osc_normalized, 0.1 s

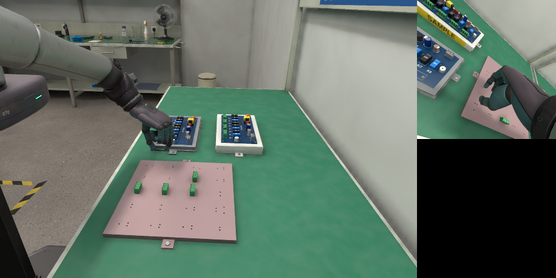R 479 80 58, 1 0 -100, 100 -1 1, 11, tips 15 28 125, 16 66 125, 7 43 74, -10 40 66, -22 39 59. Base. Camera 646 -589 422, -4 89 -45, 100 6 2

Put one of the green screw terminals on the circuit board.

[-0.031, -0.137, -0.002, 0.003, 0.005, 0.000, 0.76, 0.000, 0.000, 0.000, 0.000, 0.000, 0.000, 0.000, 0.000, 0.000, 0.000, 0.000, 0.000, 0.000, 0.000, 0.000, 0.000, 0.000, 0.000]
